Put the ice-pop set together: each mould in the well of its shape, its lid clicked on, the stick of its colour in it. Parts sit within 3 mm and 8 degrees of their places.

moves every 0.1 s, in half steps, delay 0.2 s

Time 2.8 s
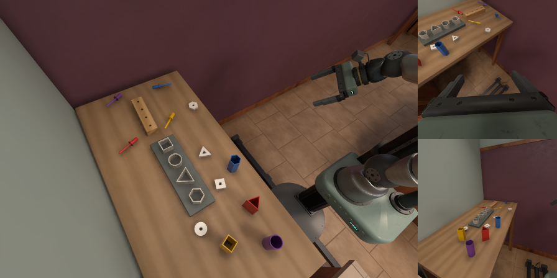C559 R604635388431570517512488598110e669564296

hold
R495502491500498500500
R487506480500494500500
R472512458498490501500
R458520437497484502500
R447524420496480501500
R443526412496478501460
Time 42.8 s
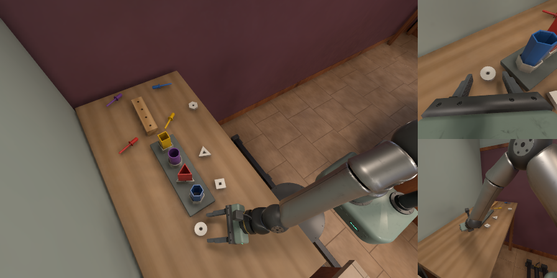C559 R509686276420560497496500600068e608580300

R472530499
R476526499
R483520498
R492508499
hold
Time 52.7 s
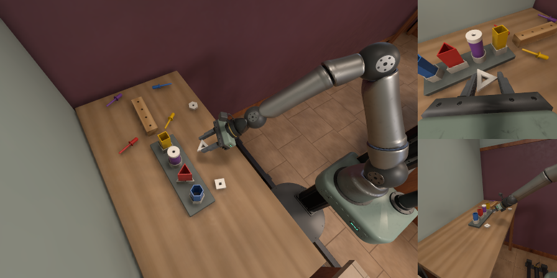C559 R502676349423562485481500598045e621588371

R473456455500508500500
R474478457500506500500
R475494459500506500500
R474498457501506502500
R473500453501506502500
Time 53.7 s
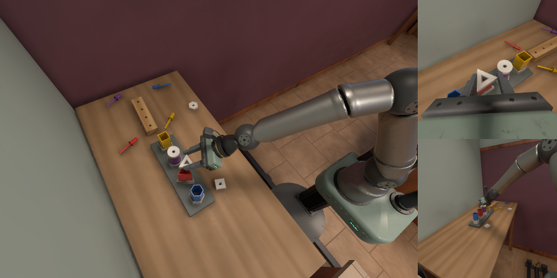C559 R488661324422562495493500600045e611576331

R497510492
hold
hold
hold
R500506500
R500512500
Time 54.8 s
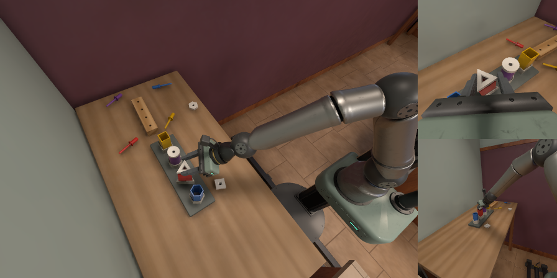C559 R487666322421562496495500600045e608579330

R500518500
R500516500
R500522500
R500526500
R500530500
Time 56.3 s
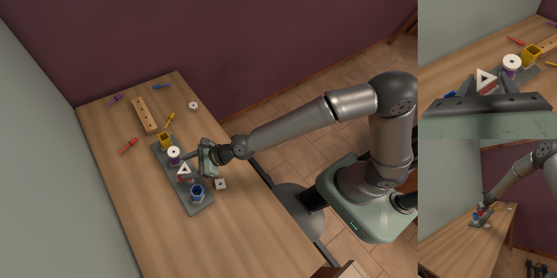C559 R486669322422562495494500600060e606580333

hold
R508488501
R517474505500502500500
R520466520500504500500
R521470540500504500500
R517482573500508500500
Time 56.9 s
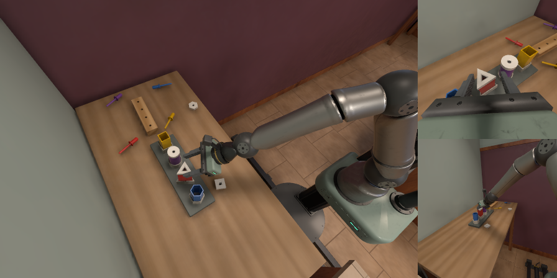C559 R489665323422562496495500600060e609578331

R511494595500512500505
R508500603500512500500
R509500608501514502500
R510500609501514502500
R509500608500512503500
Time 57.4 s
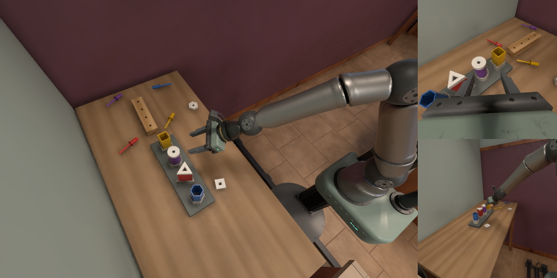C559 R492662346421562504505500600060e614576338

R509500608498514501500
R510502609500514500500
R508504603501512502500
R510514609501514502500
R509530602500514500500
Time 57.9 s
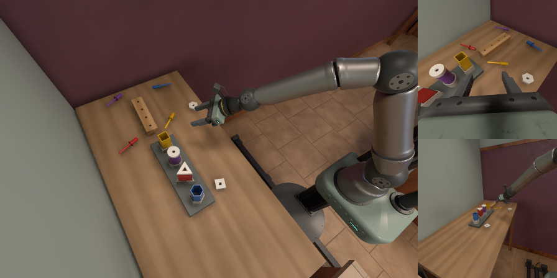C559 R494661373422561513516500599065e616579350

R508548591500512500500
R507564583501510502500
R507572571501508502500
R505568558500508503500e494552561
R505558545498506501500e493544543
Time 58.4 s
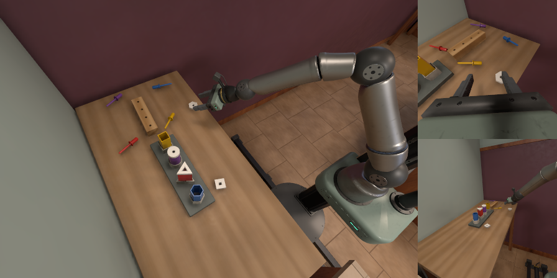C559 R497674402424560523528500596065e615588366

R504540530500504500500e496532531
R503522520
R501510507
hold
hold
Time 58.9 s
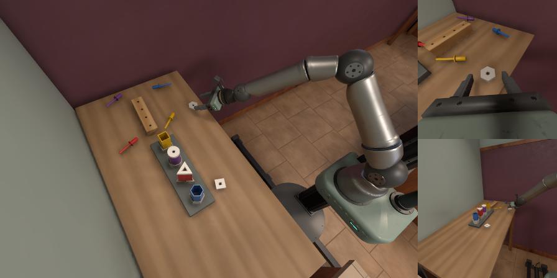C559 R498686412424560526532500595065e614598377

R492510503
R482520506
R475528507
R473530508
R476526509
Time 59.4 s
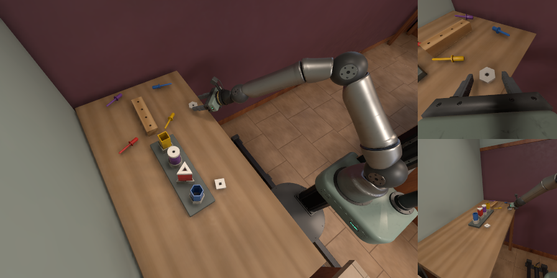C559 R495689413424560526532500595065e612601378

R484518505
R492508503
hold
hold
R500500500500500500464
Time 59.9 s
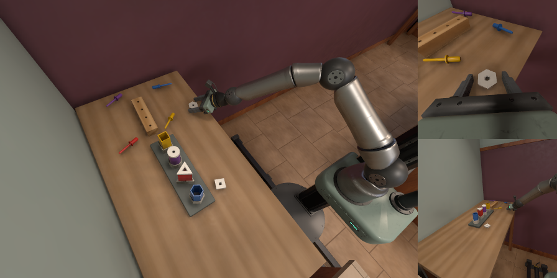C559 R491694414424560526532500595065e607607379

R500500500
hold
hold
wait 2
R500484500
R500466500
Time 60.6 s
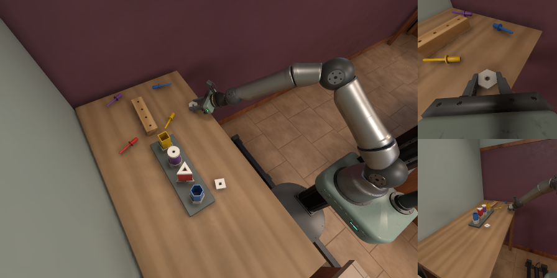C559 R491694414424560526532500595040e607607379

R500440500
R500418500
R502402496
R501400489
R501412466500498500500
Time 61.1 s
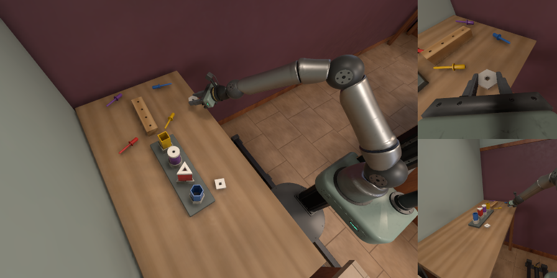C559 R491682414424560526532500595040e607599372

R503430442500494500500
R504458418500492500500
R504482402500492500500
R504496395500490500500
R505500394500490500500
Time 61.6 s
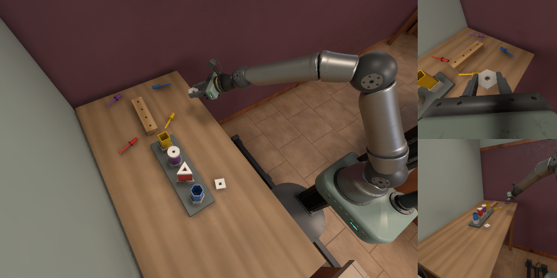C559 R491660402423560523529500596040e611585356

R505502394500490500500
R504500392500490500500
R505500394500488500500
R507502395499488498500
R505500394499490498500
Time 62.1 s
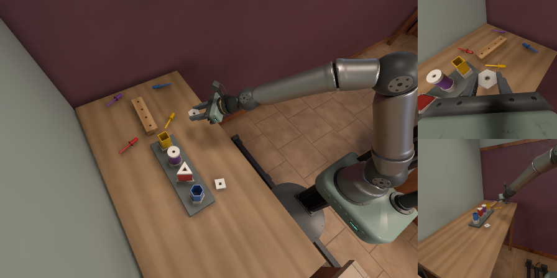C559 R493660372421559516520500598040e615578347

R506500391500490500500
R508500394500490500500e502486450
R505500397500490500500e501488446
R504500392500490500500e499492450
R507502395500490500500e500494452
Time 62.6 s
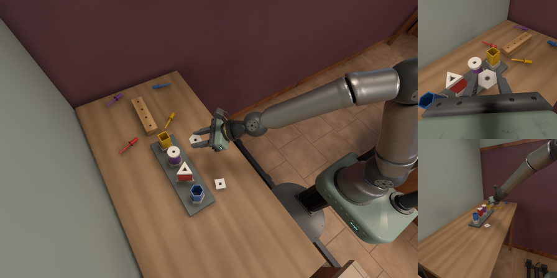C559 R495660345420559508511500599040e617574336

R507500395500490500500e501494453
R506502398500490500500e498496456
R506506414500492500500e497500464
R504508431500494500500e495502474
R501512459500496500500e491504489
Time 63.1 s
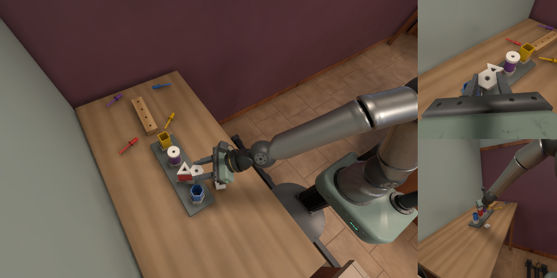C559 R497660313420559500500500600040e617572322

R500514480e491504502
R501508494e494504505
hold
hold
R500506500
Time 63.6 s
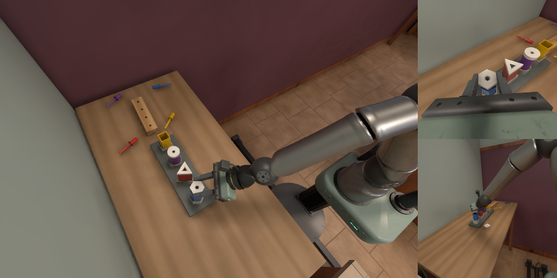C559 R498663302420559497497500600040e615573319

R500512500
R500514500
R500512500
R500514500499500498500
R500516500
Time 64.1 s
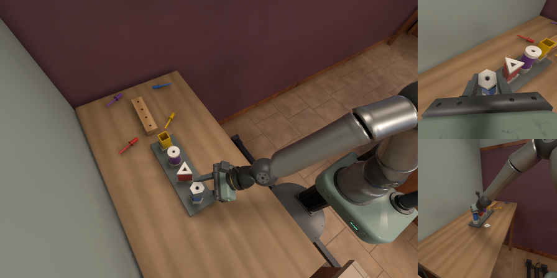C559 R498665302420559497497500600040e614574321

R500516500
R500516500
R500516500
R500522500
R500526500500498497500
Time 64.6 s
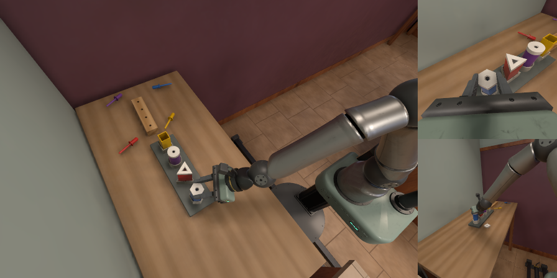C559 R498668302420559497497500600040e612575322

R502528499
R500528500
hold
hold
R499516498
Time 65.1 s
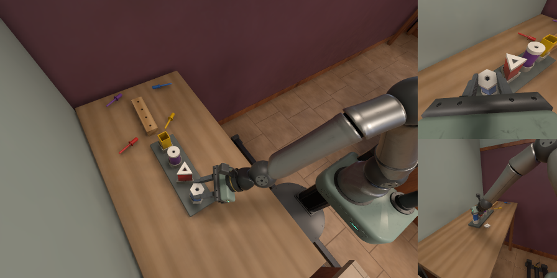C559 R498668302419558497496500600040e611576324

R499506498501500494515
R500502500
hold
hold
hold
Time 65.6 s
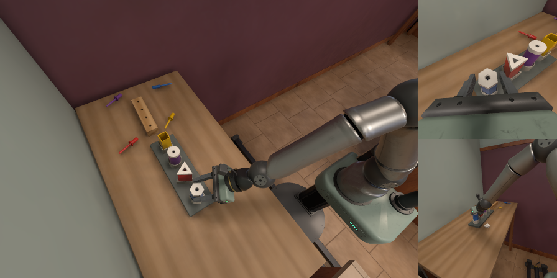C559 R498669302420560497496500600055e612575322

hold
R507488499
R514474499
R520458500
R520452502
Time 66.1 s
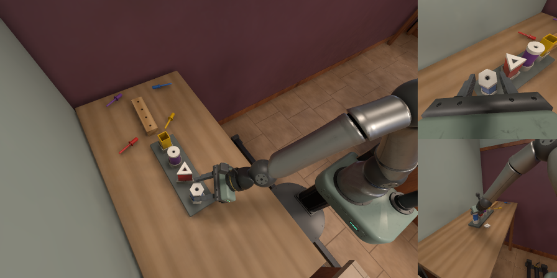C559 R499667302420560497496500600055e613575322

R513458500
R504472499
hold
R498498501
R498500501
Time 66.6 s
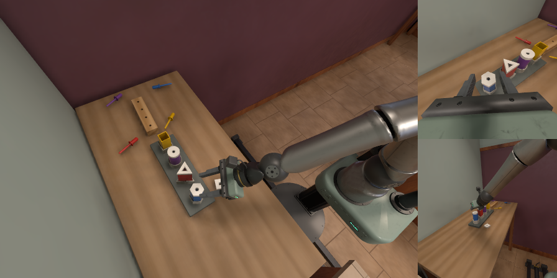C559 R502657302420560497496500600055e622570317

R500500500
hold
B500496500
B500488500
B500478500
B500470500
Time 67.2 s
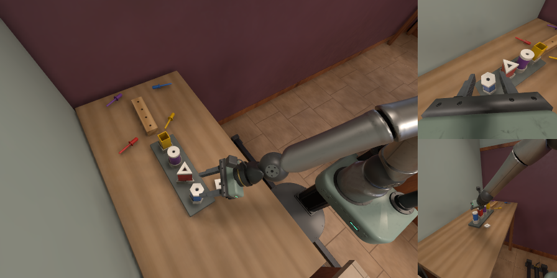C559 R502657303420560497496500600055e622570317

B501463501
B501456501
B500449501
B500443501
B500439501
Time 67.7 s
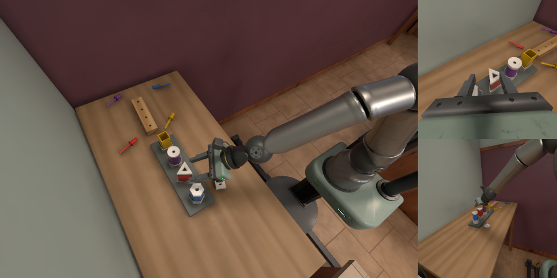C559 R492657317420560497496500600055e612570332

B500437501
B501434501
B501433500
B500432500
B500433501
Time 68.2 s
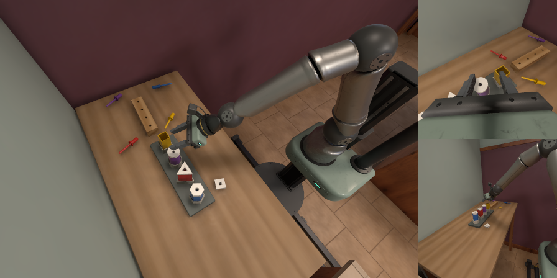C559 R474657346420560496496500600055e594570360

B500435501
B500438501
B500442501
B500447501
B500454501
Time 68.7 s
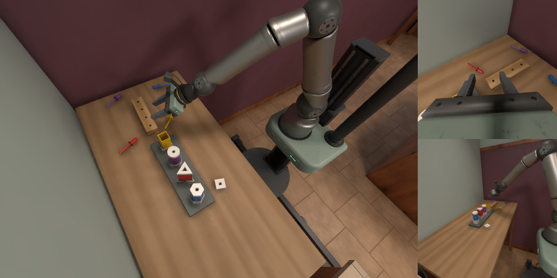C559 R456657374420560496495500600055e574570392

B500460501
B500468500
B500475500
B500484500
B500493500
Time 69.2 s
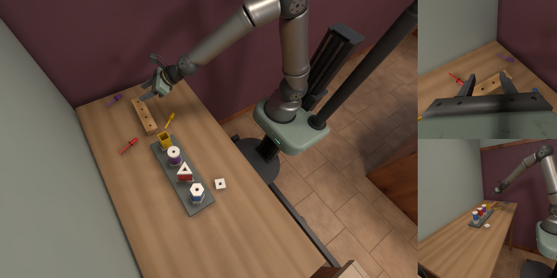C559 R441657397420560496495500600055e561570412

hold
hold
hold
hold
R510504490
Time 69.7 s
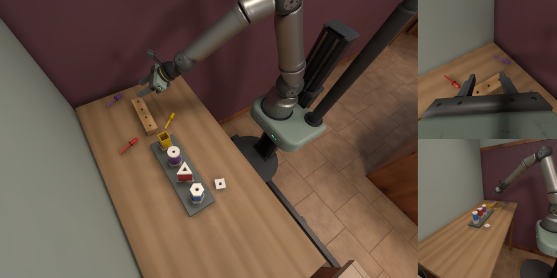C559 R438657401420560496495500600055e558570416

R522508480
R540512461500498500500
R555518447500496497507
R566522438
R572524433500498497500
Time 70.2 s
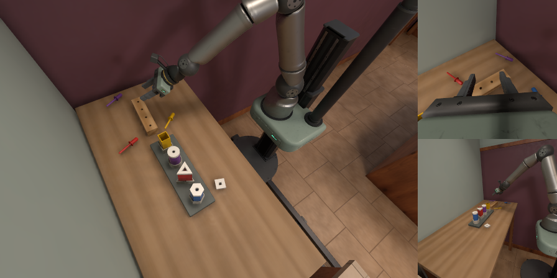C559 R443658396420560496494500600055e561569416

R574524432500496497500
R571524431
R569526433499498498500
R571526431500496497500
R570524434500496497500
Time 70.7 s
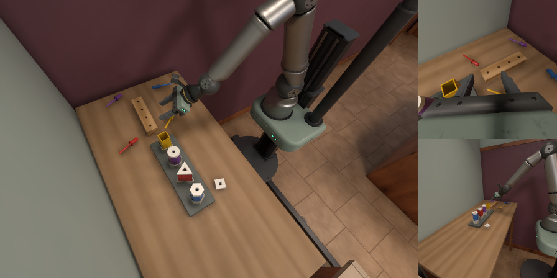C559 R463665378422562493491500600062e568566411

R571524431500496497500
R571524431
R572524433500498497500
R572524433500496497500
R571524431
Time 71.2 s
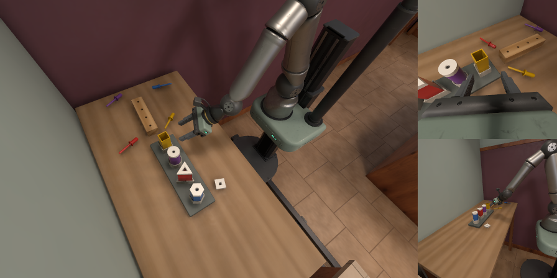C559 R483671359423563491488500599062e571566406

R571526431500496497500
R571526431
R571524431499496498500
R571524431500496497500
R569522433500496497500
